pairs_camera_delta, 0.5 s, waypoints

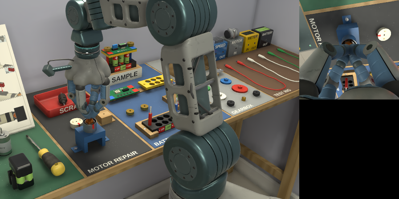R -157 30 1005, -5 87 49, 28 -46 84, 0, tips 0 -7 158, 8 0 157, 0 9 159, -8 0 158. Base. Camera 639, 5 -87 -49

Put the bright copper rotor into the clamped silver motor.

position x=+0 y=+6 z=+3 rotation rx=+0.0 ry=+0.0 rz=+0.1 thumb thumb_x=+1 thumb_y=+15 thumb_z=-9 index index_x=-16 index_y=+2 index_z=-10 middle middle_x=+2 middle_y=-23 middle_z=-14 ring ring_x=+17 ring_y=+2 ring_z=-9
